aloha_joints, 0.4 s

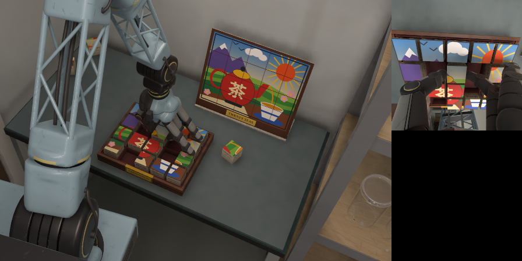R joints -6 33 -12 128 13 20 83, 558 -47 73, 0 -4 -100, -16 -99 4, 41, tips 0 -34 176, 30 112 167, 0 30 178, -30 115 166. Torso joints 573. Base. Camera -281 -322 1242, 60 12 -79, 27 -96 6
[-0.105, 0.581, -0.207, 2.232, 0.225, 0.347, 1.446, 0.27, 0.000, -0.034, 0.176, 0.030, 0.112, 0.167, 0.000, 0.030, 0.178, -0.030, 0.115, 0.166, 0.573, 0.000, 0.000, 0.000]

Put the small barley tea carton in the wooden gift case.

[-0.104, 0.584, -0.205, 2.231, 0.227, 0.343, 1.445, 0.26, 0.000, -0.034, 0.176, 0.030, 0.114, 0.167, 0.000, 0.030, 0.178, -0.030, 0.115, 0.165, 0.573, 0.000, 0.000, 0.000]
